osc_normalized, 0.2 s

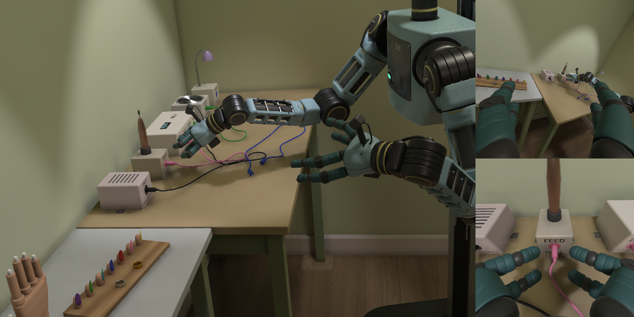R 711 -229 879, 82 -20 -53, -24 -97 0, 35, tips 19 -25 110, 19 26 110, -19 26 110, -19 -26 110. L 385 367 1071, 71 -70 -7, -65 -69 32, 112, tips 19 66 131, 19 -66 131, -19 -66 131, -19 66 131. Base. Camera 553 1484 1528, -1 -93 -38, -99 5 -11

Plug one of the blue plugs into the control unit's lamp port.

[-0.002, 0.001, 0.007, 0.000, 0.000, 0.000, 0.38, 0.000, 0.000, 0.000, 0.000, 0.000, 0.000, 0.000, 0.000, 0.000, 0.000, 0.000, 0.000, 0.000, 0.000, 0.000, 0.000, 0.000, 0.000, -1.00, 0.000, 0.000, 0.000, 0.000, 0.000, 0.000, 0.000, 0.000, 0.000, 0.000, 0.000, 0.000, 0.000, 0.000, 0.000]
